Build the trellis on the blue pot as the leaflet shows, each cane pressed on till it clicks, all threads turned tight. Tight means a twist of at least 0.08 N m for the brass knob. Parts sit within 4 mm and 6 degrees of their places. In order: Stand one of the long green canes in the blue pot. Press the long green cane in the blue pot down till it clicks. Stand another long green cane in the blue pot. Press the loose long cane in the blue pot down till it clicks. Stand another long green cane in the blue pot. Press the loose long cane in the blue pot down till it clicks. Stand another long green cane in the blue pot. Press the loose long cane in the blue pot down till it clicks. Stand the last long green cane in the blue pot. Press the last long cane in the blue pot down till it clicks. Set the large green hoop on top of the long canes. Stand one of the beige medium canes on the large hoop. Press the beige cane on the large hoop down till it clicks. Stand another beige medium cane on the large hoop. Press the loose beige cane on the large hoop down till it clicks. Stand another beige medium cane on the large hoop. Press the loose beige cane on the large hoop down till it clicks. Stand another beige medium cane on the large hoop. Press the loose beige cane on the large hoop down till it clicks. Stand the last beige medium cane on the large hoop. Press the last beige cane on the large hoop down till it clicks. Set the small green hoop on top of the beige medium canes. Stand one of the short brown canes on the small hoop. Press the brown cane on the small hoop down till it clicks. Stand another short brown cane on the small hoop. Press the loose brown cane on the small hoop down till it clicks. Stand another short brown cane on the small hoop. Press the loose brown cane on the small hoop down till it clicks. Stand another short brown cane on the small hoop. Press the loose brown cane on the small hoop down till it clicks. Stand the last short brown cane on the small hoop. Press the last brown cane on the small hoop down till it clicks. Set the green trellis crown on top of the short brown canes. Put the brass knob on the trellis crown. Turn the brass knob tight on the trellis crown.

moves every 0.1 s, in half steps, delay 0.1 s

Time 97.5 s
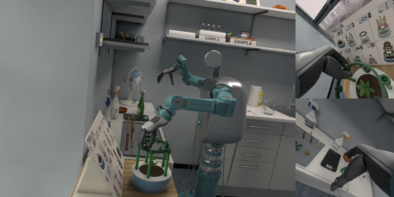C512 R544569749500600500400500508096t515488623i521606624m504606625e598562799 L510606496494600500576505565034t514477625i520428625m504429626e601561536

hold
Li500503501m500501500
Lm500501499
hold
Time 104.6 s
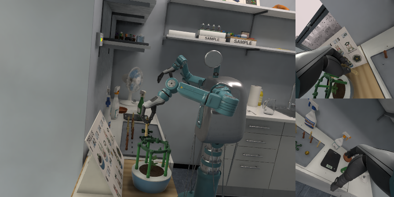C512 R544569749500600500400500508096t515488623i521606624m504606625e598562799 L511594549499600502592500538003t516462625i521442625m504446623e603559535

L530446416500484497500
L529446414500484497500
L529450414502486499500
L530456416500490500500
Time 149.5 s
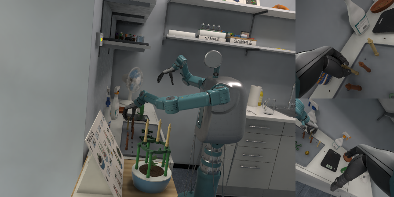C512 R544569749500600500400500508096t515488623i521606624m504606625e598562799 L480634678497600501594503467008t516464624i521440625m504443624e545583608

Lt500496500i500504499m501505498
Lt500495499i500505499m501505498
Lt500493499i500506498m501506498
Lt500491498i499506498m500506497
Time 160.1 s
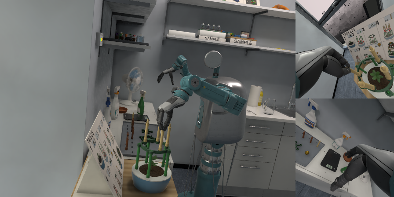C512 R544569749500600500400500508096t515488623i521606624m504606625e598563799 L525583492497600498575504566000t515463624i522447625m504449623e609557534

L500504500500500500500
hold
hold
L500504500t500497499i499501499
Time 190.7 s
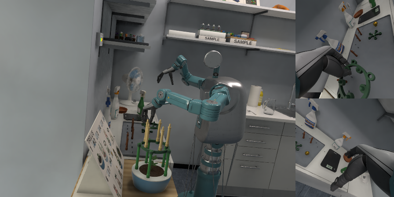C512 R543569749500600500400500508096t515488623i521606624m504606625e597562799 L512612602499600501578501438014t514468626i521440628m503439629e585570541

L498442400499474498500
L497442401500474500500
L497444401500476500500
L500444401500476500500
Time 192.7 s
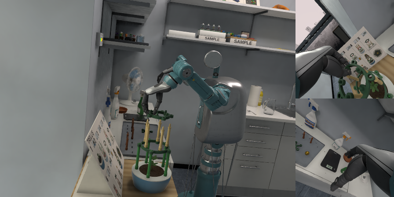C512 R543569749500600500400500508096t515488623i521606624m504606625e597562799 L511573504498600500600502507014t514468626i521440628m503439629e588556539

hold
hold
hold
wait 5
L500502500500492503500
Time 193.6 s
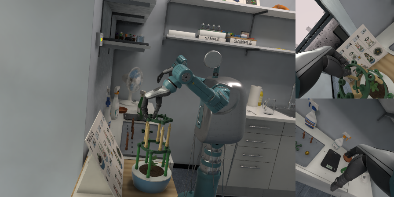C512 R543569749500600500400500508096t515488623i521606624m504606625e597562799 L511574504498600500600502507014t514468626i521440628m503439629e589557539

L500504500498488504500
L503506500498490504500
L501508502
L500512500
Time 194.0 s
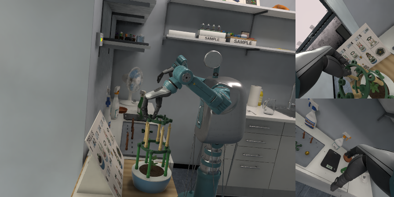C512 R543569749500600500400500508096t515488623i521606624m504606625e597562799 L511575504495600498599505513014t514468626i521440628m503439629e594558537

L500514500
L500512500
L499510498
L500510500
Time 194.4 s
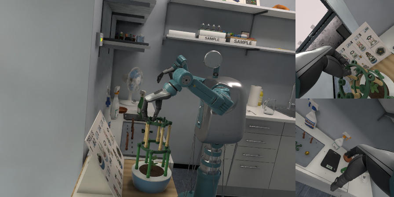C512 R543569749500600500400500508096t515488623i521606624m504606625e597562799 L511578504495600498599505513014t514468626i521440628m503439629e595559537

L503510500
L500508500
L497510500
L498510501
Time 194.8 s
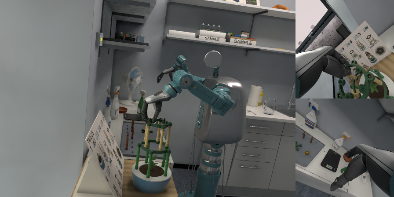C512 R543569749500600500400500508096t515488623i521606624m504606625e597562799 L511579504495600498599505513014t514468626i521440628m503439629e596559537

L502510499
L502508499
hold
L500504500
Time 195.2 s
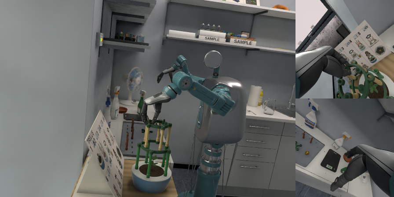C512 R543569749500600500400500508096t515488623i521606624m504606625e597562799 L511581504495600498599505513014t513468626i521440628m503439629e596559537

L500502500
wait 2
Lt500497499i500503499m500504499
Lt501500500i500501500m500501500
Lt500501500i500499500m500499500
Lt500501500i500498500m500498500
Lt500502500i500497500m500498500
Lt500503500i500497500m500497500
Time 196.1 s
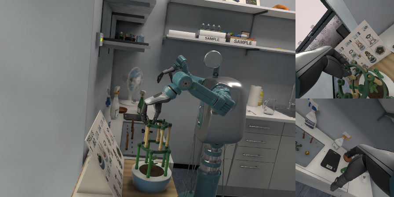C512 R543569749500600500400500508096t515488623i521606624m504606625e597562799 L511581504495600498599505513018t514470626i521438628m503437629e596559537

Lt500505499i500494499m501494498
Lt501508499i500492498m501492497
Lt501506499i500492498m501493497
Lt501503499i500496499m501496498
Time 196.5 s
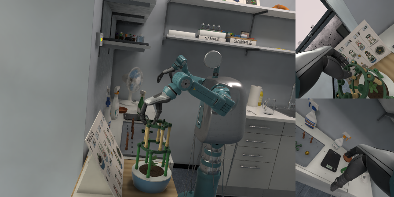C512 R543569749500600500400500508096t515488623i521606624m504606625e597562799 L511581504495600498599505513031t514476625i521431626m504431627e596559537

Lm500499499
hold
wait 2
L498476504t500494500i500506500m500505500
L495460516
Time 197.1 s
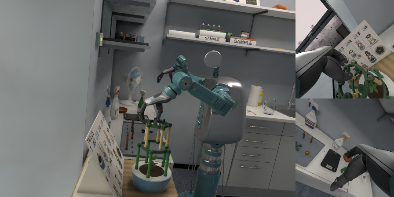C512 R543569749500600500400500508096t515488623i521606624m504606625e597562799 L511581504495600498599505513034t515478624i521429626m504429625e596559537

L484484546i500506500m500505500
L476524575t501497499i500503499m500501499
L475548591502500499500t501489497i500508498m501504499
L473556594t501498500i500502500m500501500
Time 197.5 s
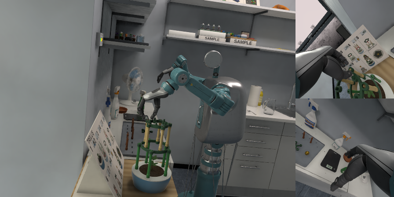C512 R543569749500600500400500508096t515488623i521606624m504606625e597562799 L508579513495600498599505513022t515471624i521435625m504434625e597559537

L471556593t501492498i500506498m500504499
L473554594t499505502i500496501m500500501
L474552593
L473554592502500499500
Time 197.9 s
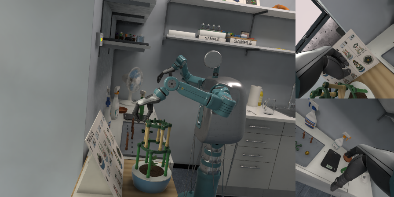C512 R543569749500600500400500508096t515488623i521606624m504606625e597562799 L501592536496600499599504513015t515467624i521439625m504436625e597562536

L471554593
L471554593t500501500e462516513
L471552593
L473552592
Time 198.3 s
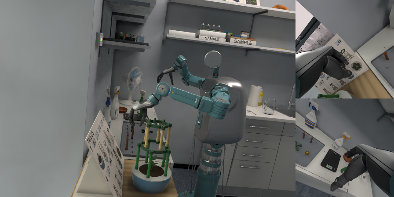C512 R543569749500600500400500508096t515488623i521606624m504606625e597562799 L496602553497600499599503513020t515471625i521436625m504435626e592565538

L474556593502500499500
L473554592
L473552589
L474546583
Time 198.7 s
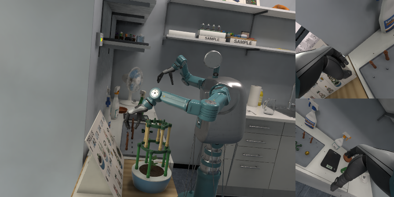C512 R543569749500600500400500508096t515488623i521606624m504606625e597562799 L490615575497600500599503513021t515471625i521436625m504435626e579573545

L480538567
L485530551e471514524
L493516528
hold
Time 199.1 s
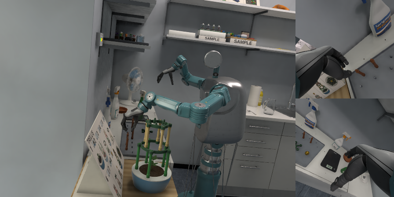C512 R543569749500600500400500508096t515488623i521606624m504606625e597562799 L486622587497600500599503513021t515471625i521436625m504435626e573576550

L500500500
hold
hold
L500532500500498500500
L500562500
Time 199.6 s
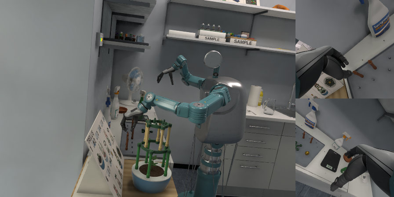C512 R543569749500600500400500508096t515488623i521606624m504606625e597562799 L485623588497600500599503513021t515471625i521436625m504435626e572577551

L500574500
L500566500
L500548500
L502528499
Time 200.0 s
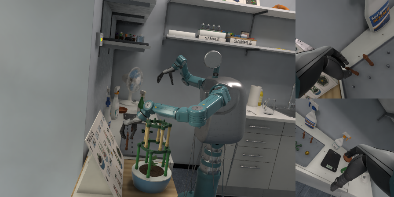C512 R543569749500600500400500508096t515488623i521606624m504606625e597562799 L486637589497600500599503514021t515471625i521436625m504435626e573583552

hold
L500504500
hold
L500500500
hold
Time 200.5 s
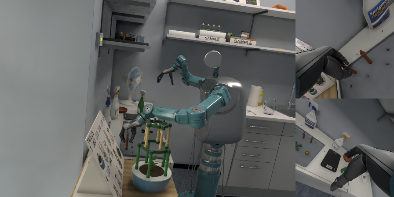C512 R543569749500600500400500508096t515488623i521606624m504606625e597562799 L486640588497600500599503514021t515471625i521436625m504435626e573583552

Lt500496500i501503500m500505499
hold
Lt500496500
Lt501495500i500503500m500505499
Lt501495500i499503500
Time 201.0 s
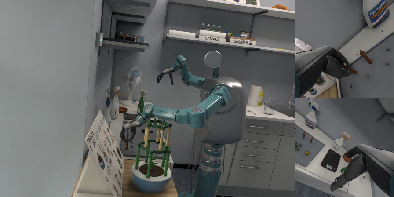C512 R543569749500600500400500508096t515488623i521606624m504606625e597562799 L486640588497600500599503514013t515467625i522438625m504440625e573583552

Lt501494500i499504500m500505499
Li499505499m500505499
Lt500494499i500506498m500505498
Lt500492498i500507498m500506497
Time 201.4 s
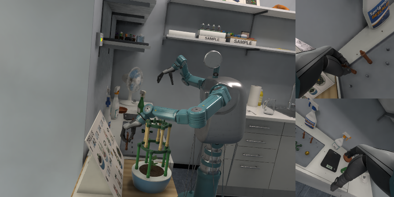C512 R543569749500600500400500508096t515488623i521606624m504606625e597562799 L486639588497600500599503514005t516464625i521442625m504445624e573583552

Lt499492498m500506497
Lm501506497
Lt498492498m501506497
hold
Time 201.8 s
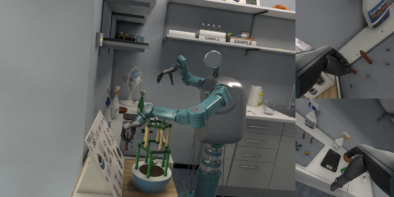C512 R543569749500600500400500508096t515488623i521606624m504606625e597562799 L486639588497600500599503514003t515464626i522444625m504447623e573583552

L500496500
L500474500
L499446498
L500418497
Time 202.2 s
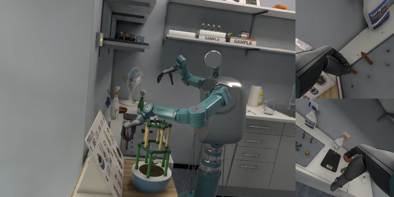C512 R543569749500600500400500508096t515488623i521606624m504606625e597562799 L486634588497600500599503514003t515464626i522445625m504447623e573581551

L502402496e499460488
L505394489500498500500e501456487
L509394481
L512394476500494500500
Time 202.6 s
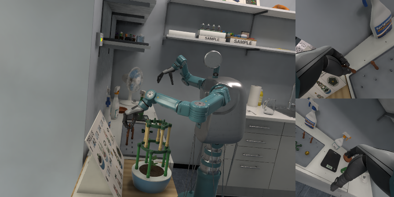C512 R543569749500600500400500508096t515488623i521606624m504606625e597563799 L487612586496600500599504515003t515464626i522445625m504447623e573573549

L515398469499490498500
L518402460500488497500
L522406449500488497500
L528414440500486500500
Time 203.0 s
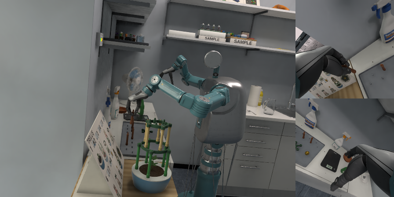C512 R543569749500600500400500508096t515488623i521606624m504606625e597562799 L491591578497600500597503523003t515464626i522445625m504447623e575566546

L532420435500484500500
L534428428499482498500
L536436421499482498500
L539446417500482497500
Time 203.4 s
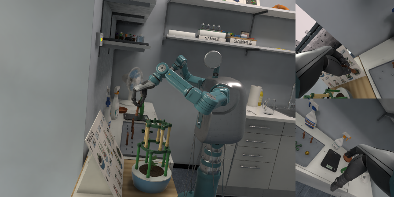C512 R543569749500600500400500508096t515488623i521606624m504606625e597563799 L498576563498600499594502535003t515464626i522445625m504447623e581561543

L539452412500482497500
L541460408499482498500
L543466406499482498500
L543468406499482498500
